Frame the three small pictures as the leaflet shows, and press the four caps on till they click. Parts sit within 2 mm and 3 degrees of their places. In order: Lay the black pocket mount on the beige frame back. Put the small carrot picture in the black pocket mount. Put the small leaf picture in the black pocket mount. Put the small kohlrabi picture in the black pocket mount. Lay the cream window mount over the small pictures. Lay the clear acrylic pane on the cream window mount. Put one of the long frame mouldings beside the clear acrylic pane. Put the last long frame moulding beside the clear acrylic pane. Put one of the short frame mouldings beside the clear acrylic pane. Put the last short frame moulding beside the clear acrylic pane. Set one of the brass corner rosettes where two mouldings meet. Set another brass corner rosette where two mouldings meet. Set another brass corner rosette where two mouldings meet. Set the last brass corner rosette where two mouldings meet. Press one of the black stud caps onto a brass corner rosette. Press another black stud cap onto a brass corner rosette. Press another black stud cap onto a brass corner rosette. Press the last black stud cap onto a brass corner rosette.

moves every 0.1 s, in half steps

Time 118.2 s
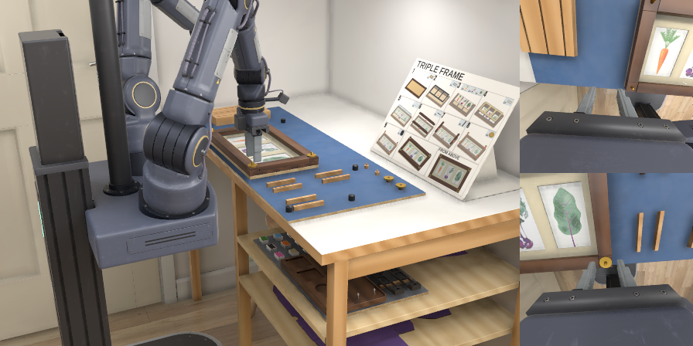C523 R496654648501600501541500409039e488541593 L457644742500600500540500408039e418538693

R578466488508488490500
R602484487509484488500
R609494486510482487500
R610498484512482486500
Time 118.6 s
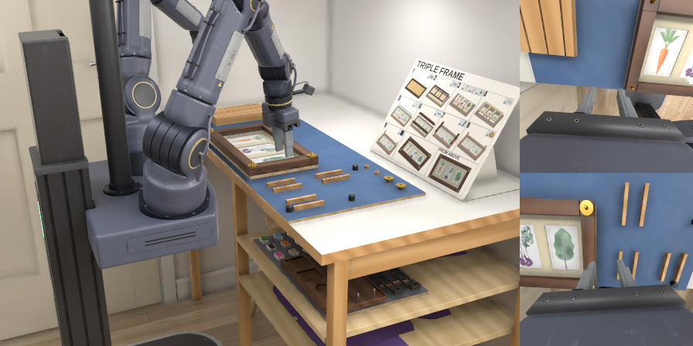C523 R519651645509599509552503415039e493540585 L457644742500600500540500408039e418538693

R610498484512482486500
R609500486510482485500
R607500487510482485500
R609498486512482486500
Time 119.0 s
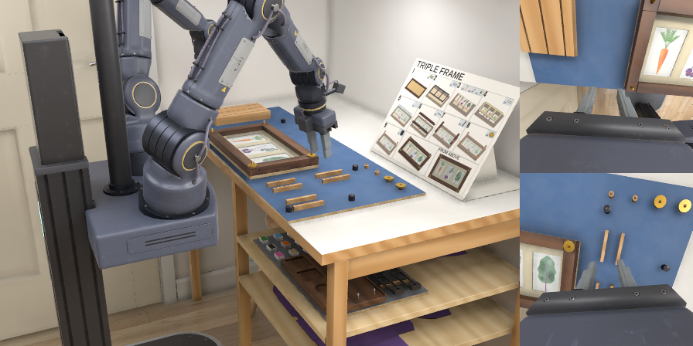C523 R543651643518597519564503423039e501544579 L457644742500600500540500408039e418538693

R609498486512482486500
R607498485510482485500
R609498486510482485500
R607496487512482486500
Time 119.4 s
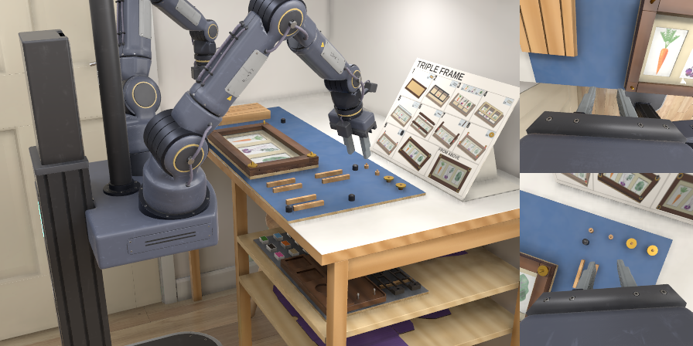C523 R567651640524592529574502433039e511550573 L457644742500600500540500408039e418538693

R602500487512484486500
R584514489509486488500
R562530490506490491500
R532538496504496495500
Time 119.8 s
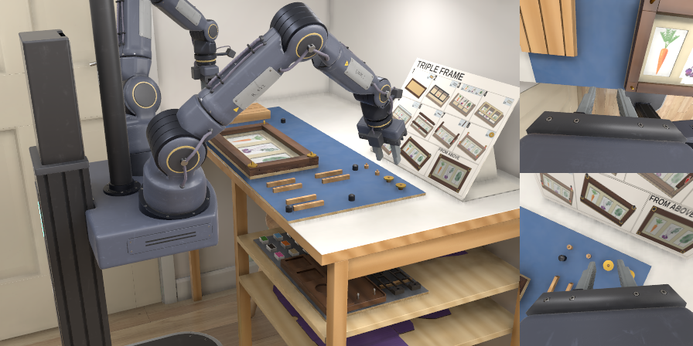C523 R584655638528589537580500440039e522559568 L457644742500600500540500408039e418538693

R509536499
R498522499
hold
hold
hold
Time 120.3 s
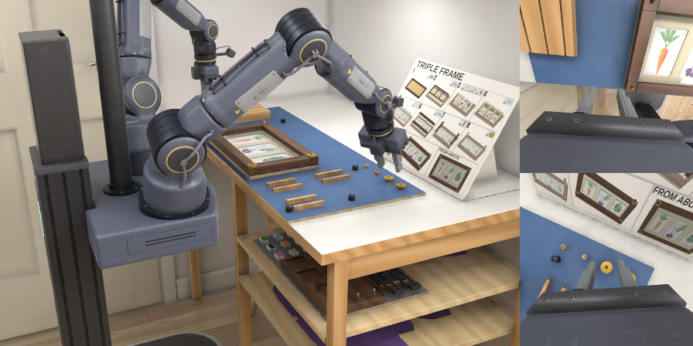C523 R584659638528588538580500440039e524562568 L457644742500600500540500408039e418538693

hold
R500512500
R499524502
R499528502
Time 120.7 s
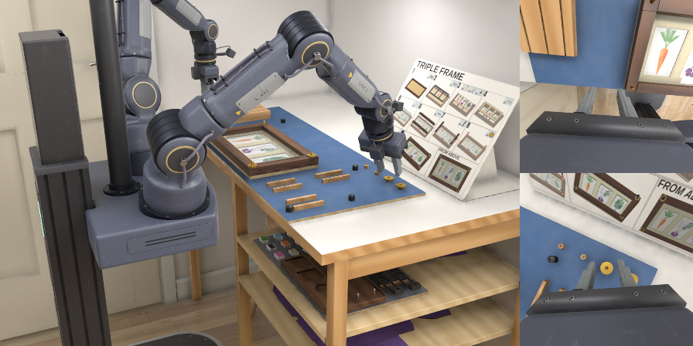C523 R584663638528588538580500440039e525564569 L457644742500600500540500408039e418538693

R498522499
R499514497
R499504497
hold
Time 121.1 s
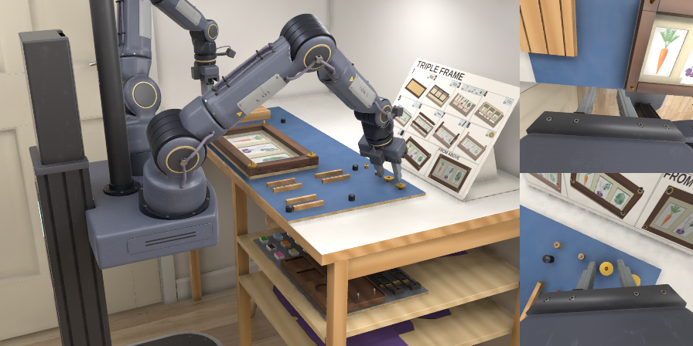C523 R584666638528588537580500440039e526565570 L457644742500600500540500408039e418538693

R498498499500498500461
R498498499
hold
hold
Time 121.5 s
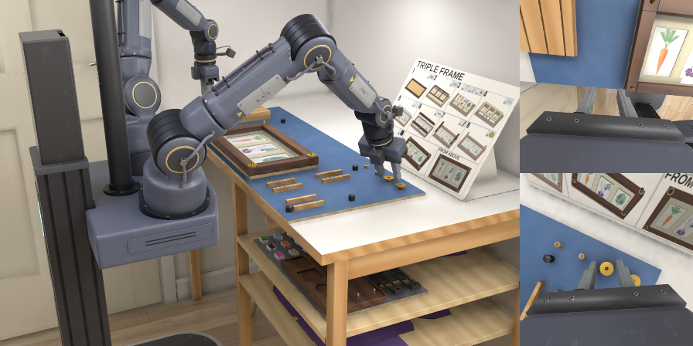C523 R584666638528588538581500441028e526566570 L457644742500600500540500408039e418538693

hold
hold
hold
hold
R499474497
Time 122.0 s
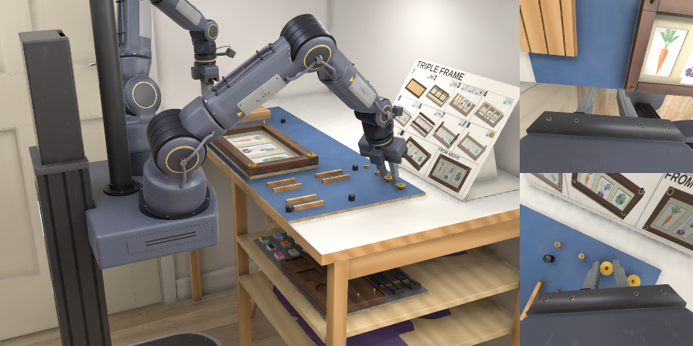C523 R584666638528588538581500441023e526566570 L457644742500600500540500408039e418538693

R496448500
R486430514
R473428530500496500500
R454452555500492500500e481480516
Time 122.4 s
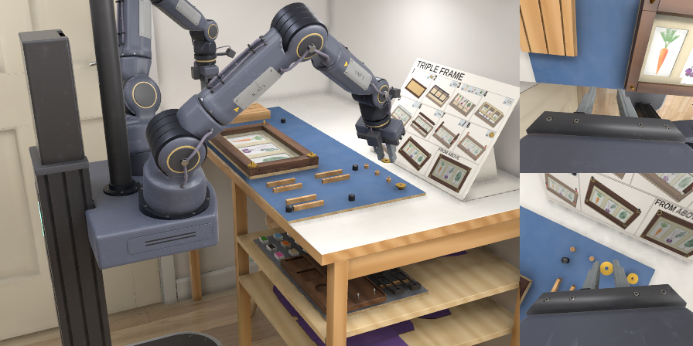C523 R581653641527588538581500442023e521559569 L457644742500600500540500408039e418538693

R437482576500488500500
R432498585500488500500
R430498588500488500500
R431500586500488500500
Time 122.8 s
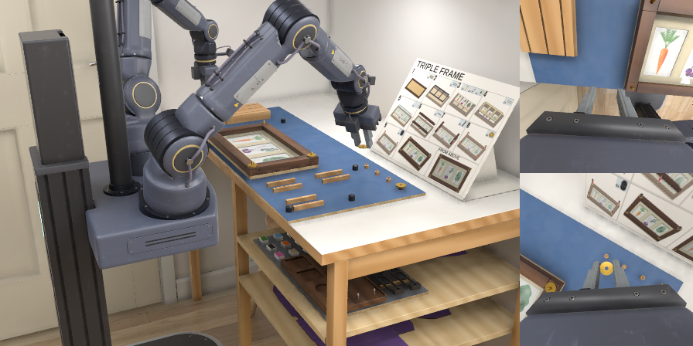C523 R567650659524589540586500449023e518557579 L457644742500600500540500408039e418538693

R431498586502486501500 L499498497
R431498586503486499500
R432498585501488498500
R429498586500488500500
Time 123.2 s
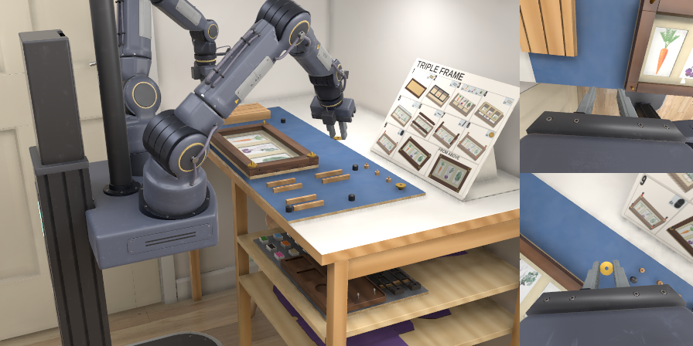C523 R552650679520588543591500458023e514558592 L457644742500600500540500408039e418538693

R432498583500488500500
R431496586502488501500
R431496586502488501500
R432498585500486500500
